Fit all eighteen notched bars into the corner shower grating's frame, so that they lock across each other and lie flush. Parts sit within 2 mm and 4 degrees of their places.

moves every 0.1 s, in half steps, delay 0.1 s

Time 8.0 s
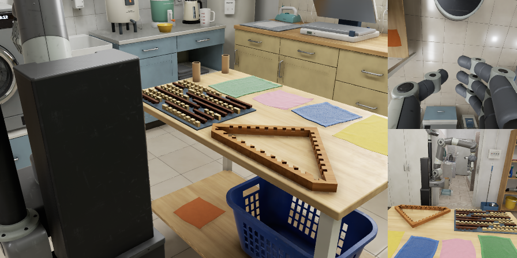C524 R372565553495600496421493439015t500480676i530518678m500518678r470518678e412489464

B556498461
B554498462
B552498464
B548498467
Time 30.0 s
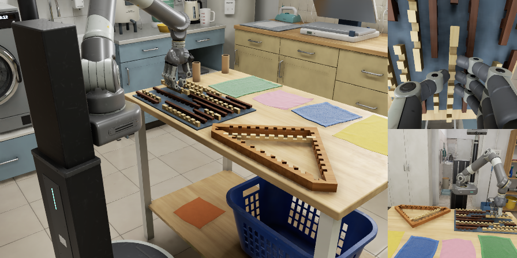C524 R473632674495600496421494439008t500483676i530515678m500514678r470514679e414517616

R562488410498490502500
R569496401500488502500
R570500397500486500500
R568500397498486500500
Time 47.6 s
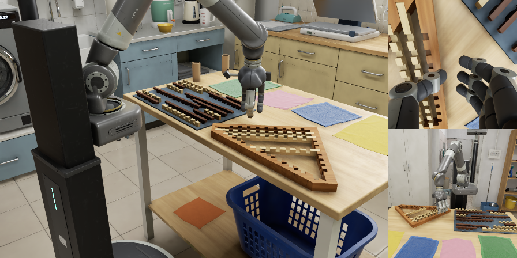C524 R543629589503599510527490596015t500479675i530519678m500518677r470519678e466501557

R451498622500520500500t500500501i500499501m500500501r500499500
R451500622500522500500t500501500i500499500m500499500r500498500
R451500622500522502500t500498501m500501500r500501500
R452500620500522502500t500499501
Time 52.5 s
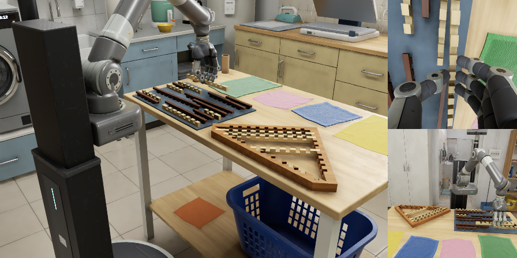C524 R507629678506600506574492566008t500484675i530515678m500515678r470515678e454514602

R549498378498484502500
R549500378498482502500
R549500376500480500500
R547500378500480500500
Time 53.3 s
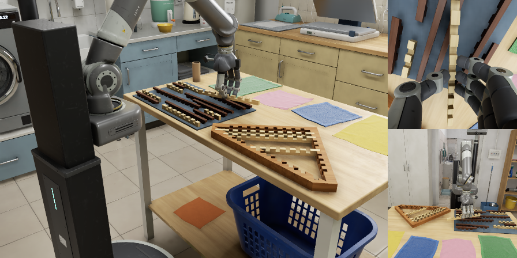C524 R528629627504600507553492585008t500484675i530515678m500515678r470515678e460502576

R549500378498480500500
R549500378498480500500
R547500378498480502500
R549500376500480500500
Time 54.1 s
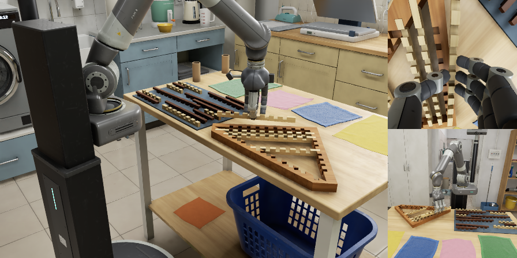C524 R550629569502600508522492597008t500484675i530515678m500515678r470515678e470503551

R546504386500486500500
R541510399498490500500r500492497
R529520428498494498500
R517526456500496498500
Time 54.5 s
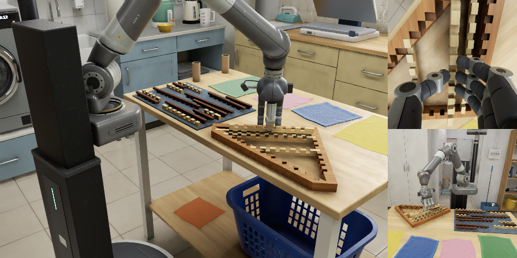C524 R559632547501600508514492599008t500484675i530515678m500515678r470515678e476508542

R507516481
hold
R498498502498500500500
hold
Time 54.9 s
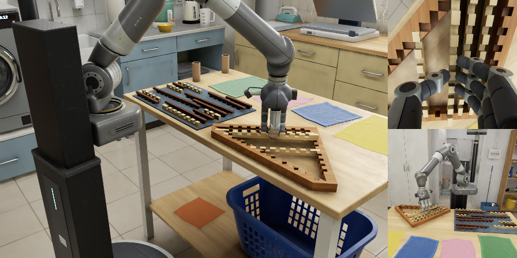C524 R560634544501600509513491599008t500484675i530515678m500515678r470515678e478509541

R500500500500500500500
R500502500502500500500
R498504500
R496504497502500500500
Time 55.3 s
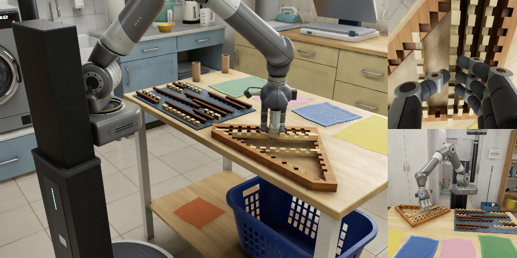C524 R560634544501600509513491599008t500484675i530515678m500515678r470515678e478509541

R496504497502500502500
R498504500502500502500
hold
R500502502
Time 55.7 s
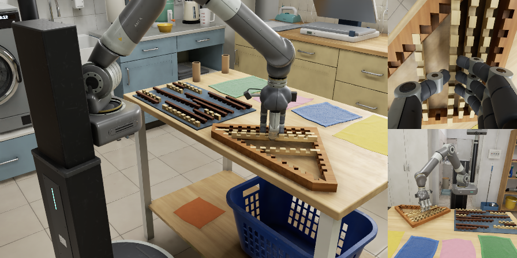C524 R559635544500599510513490599008t500484675i530515678m500515678r470515678e479510540

R501502504
R504502503
R504502501
R502504498500500498500
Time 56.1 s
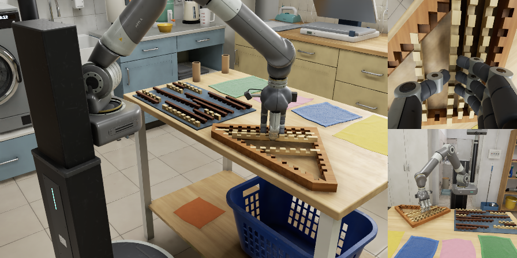C524 R560636545500599510514490599008t500484675i530515678m500515678r470515678e479510540

hold
R498502498
R498504498500498498500
R498508500
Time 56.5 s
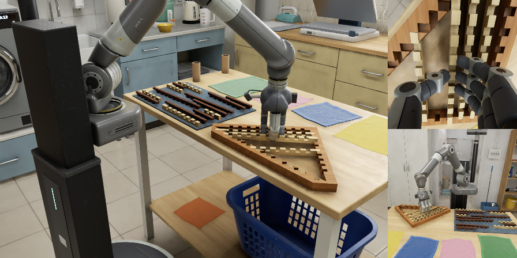C524 R560637544501599510513490599008t500484675i530515678m500515678r470515678e479510540

R498512502
R500510502
hold
hold
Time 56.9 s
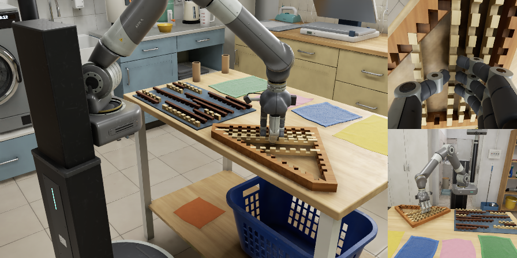C524 R560638544501599510513490599008t500484675i530515678m500515678r470515678e480511540

hold
R500498500500502500500t500506498i500496499m500496499r500496499
Rt500501500i500499500m500499500r500499500
Rt500499500i500502500m500502500r500501500
Rt500497500i500503500m500503500r500503500
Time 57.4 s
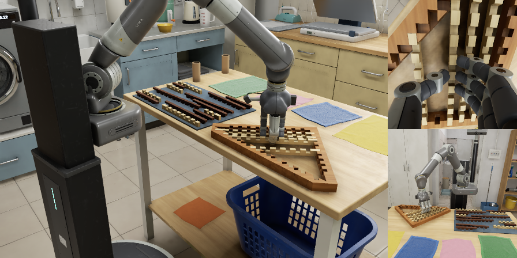C524 R560638544501599510514490599009t500483676i530515678m500515678r470515678e480510540

Rt500497500i500504500m500504500r500504500
hold
Rt500497500i500502500r500502500
Rr500502500
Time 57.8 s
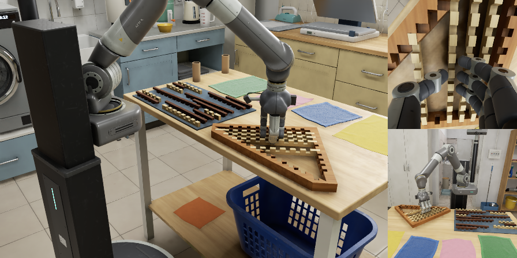C524 R560638544501599510514490599017t500479676i530519678m500519678r470519678e480510540

hold
Rr500501500
hold
Rr500501500
R498490502
R495472503
R482460513498502500500i500501500
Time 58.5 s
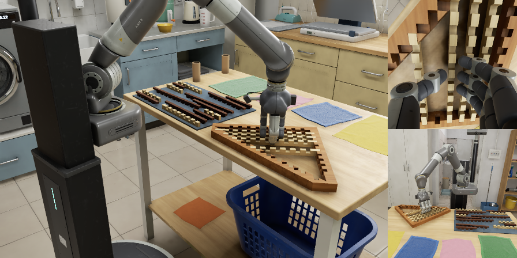C524 R560637544501599510514490599018t500478676i530519678m500519678r470520678e479510540

R461462533498506500500m500501500
R437474553500514500500t500502499i500499500m500499500r500499500
R419486569500520502500t500505498i500498499m500498499r500498499
R407494577500524502500t500502499i500499500m500499500r500499500
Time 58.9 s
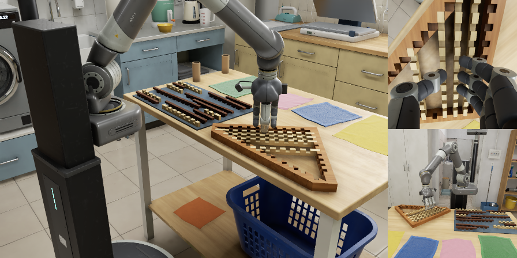C524 R549629553503600510521490597018t500478676i530519678m500519678r470520678e466501546

R403498580500526502500t500504499i500499500m500499500r500499500
R403500578498528502500t500505499i500498500m500498500r500498500
R403500578500530502500t500506498i500497499m500497499r500497499
R403500580500530502500t500497501i500501500m500501500r500501500
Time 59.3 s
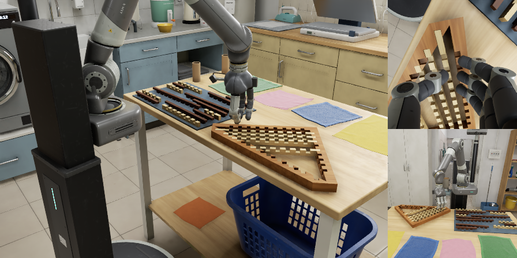C524 R528629571504600508541491591011t500483674i530518678m500518678r470518678e450494552

R405500581500530502500t500496502i500501501m500501501r500500501
R405500581500530502500r500501501
R403500578500530502500
R403500578500528502500
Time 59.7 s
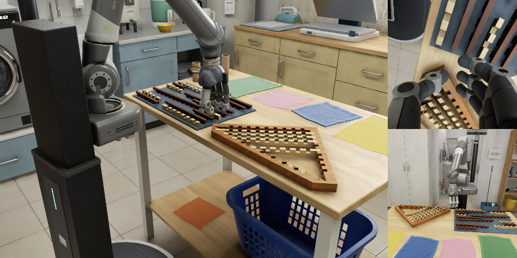C524 R506629589505600506561492579014t500481676i530518678m500518678r470518678e437490556

R403500580500526502500
R407504577500524502500
R417510570502522502500
R435520555502516502500
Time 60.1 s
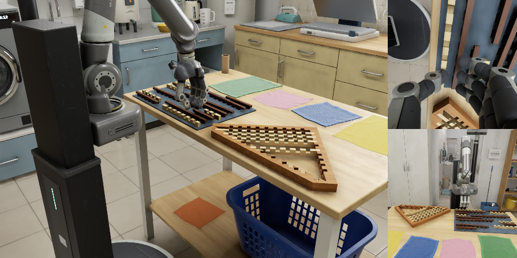C524 R485630606506600504575493565015t500480676i530518678m500518678r470518678e430489557

R458530536502508502500
R479528517
R493512505
hold
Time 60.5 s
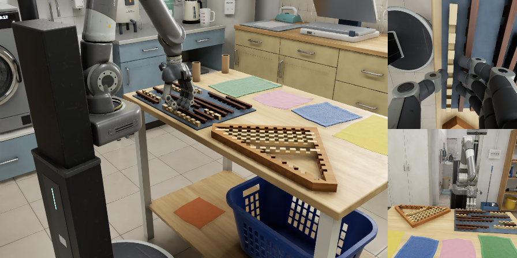C524 R477635613506600504579493561015t500480676i530518678m500518678r470518678e433490561

hold
hold
hold
R500510500
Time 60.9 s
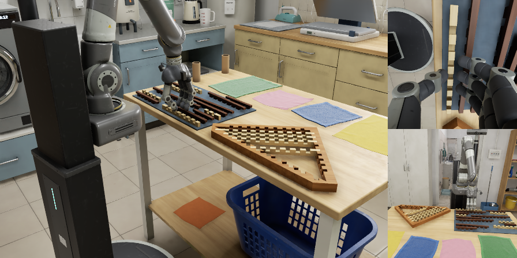C524 R477635613506600505579493561015t500480676i530518678m500518678r470518678e433490561

R498518500
R498518500
R500512500
R500512498
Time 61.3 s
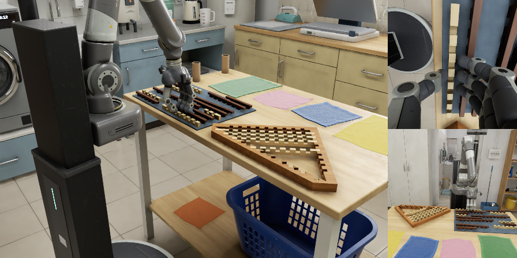C524 R476638613505600505579493561015t500480676i530518678m500518678r470518678e435491563

R500512498
R500510500
R502508500t500505500i500495500m500495500r500495500
R502506500i500494500m500494500
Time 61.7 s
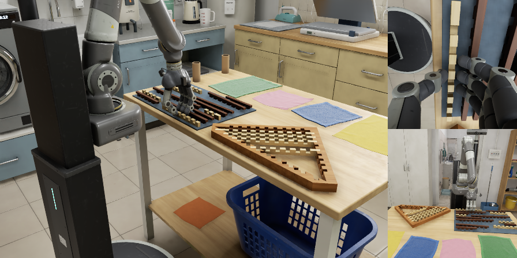C524 R476641613505600505579493561014t500480676i530518678m500518678r470518678e437491565

Rt500506500i500494500m500494500r500495500
Rt500502499i500499499m500498499r500499499
Rt500507497i500496498m500496498r500497499
Rt500512495i500494497m500494497r500494498
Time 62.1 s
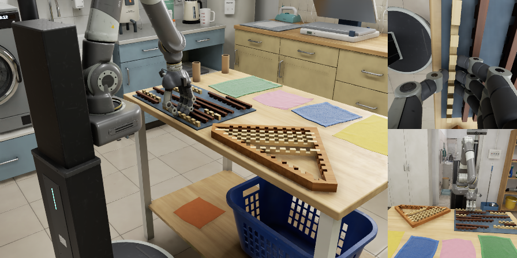C524 R477641613506600505579493561010t500482677i530515679m500515679r470515678e437492565

Rt500516493i500492497m500492497r500492497
Ri500492497
Ri500491497m500491497
hold
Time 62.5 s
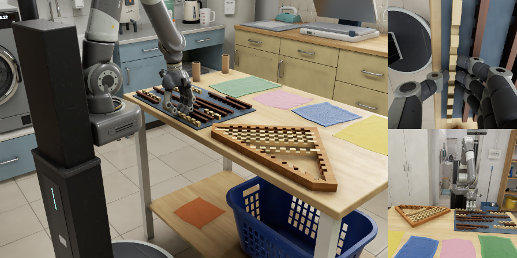C524 R477641613506600505579493561008t500484676i530515678m500515678r470514678e438492565

hold
R500482500
R500462498500502500500
R509454491500506500500
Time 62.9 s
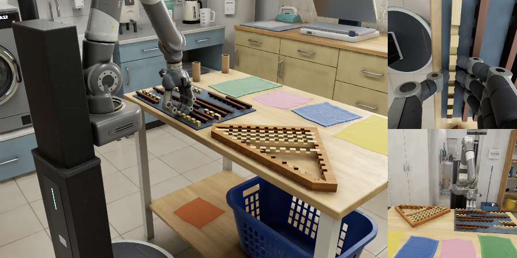C524 R477639613506600505579493561008t500483676i530515678m500514678r470514678e434490562

R523454481500512500500
R548466461500526500500
R572478438500542500500
R589490422500558502500
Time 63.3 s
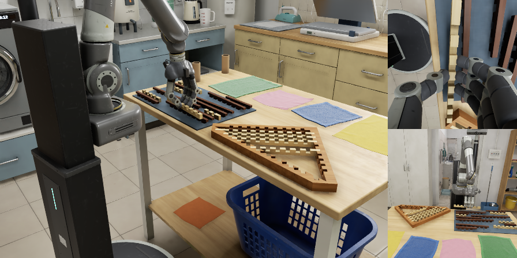C524 R484630606507600504587492548008t500483676i530514678m500514678r470514678e431489557

R599498418498570500500
R600502416498576500500
R600500416498582498500
R600500416498586498500e555512500
